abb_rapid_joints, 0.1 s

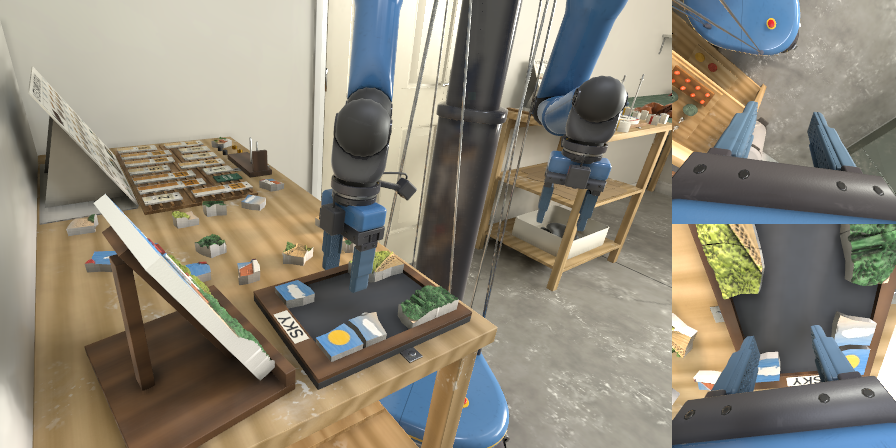R joints -18 21 83 -3 -103 47, 547 -75 64, 4 -4 -100, 50 87 -2, 61. L joints 8 -34 143 0 -109 -9, 219 235 91, 0 0 -100, 0 100 0, 60. Torso joints 766. Base. Camera 1062 123 416, -83 -35 -44, -41 91 5
T_ROB_R: MoveAbsJ [-18.2,21.2,82.8,-3.0,-102.7,47.4], vmax, fine, tool0;
T_ROB_R: g_MoveTo 60.7;
T_ROB_L: MoveAbsJ [8.5,-34.1,142.6,0.2,-108.5,-8.7], vmax, fine, tool0;
T_ROB_L: g_MoveTo 59.8;
Set_torso [766.3];
Set_base [0.0,0.0,0.0];

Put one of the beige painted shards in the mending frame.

T_ROB_R: MoveAbsJ [-12.1,18.7,86.5,-5.0,-102.9,43.3], vmax, fine, tool0;
